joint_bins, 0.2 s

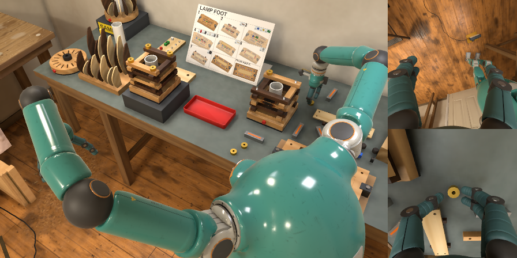R joints 98 91 -119 74 118 -61 58, 428 -590 37, -1 0 -100, 40 -92 0, 33, tips 0 -25 145, 12 25 146, -12 25 147. L joints -6 137 19 77 135 -95 93, 401 457 359, 0 -1 -100, 0 -100 1, 126, tips 0 75 145, 12 -74 147, -12 -74 147. Torso joints 472. Base. Camera -316 449 1112, 60 -34 -73, -53 -84 -5

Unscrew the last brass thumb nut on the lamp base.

145 138 135 131 119 105 146 76 128 129 128 128 128 128 128 128 128 128 128 128 128 128 128 128 255 128 128 128 128 128 128 128 128 128 128 128 128 128
